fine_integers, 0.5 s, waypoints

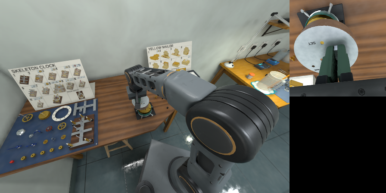R 320 328 180, 1 1 -100, -56 83 0, 5. Base. Head 17 52. Camera 12 188 643, 59 18 -79, 29 -96 0
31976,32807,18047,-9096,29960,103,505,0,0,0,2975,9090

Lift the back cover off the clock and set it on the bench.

22995,37974,9759,-9124,30012,91,0,4,1,2,2973,9089
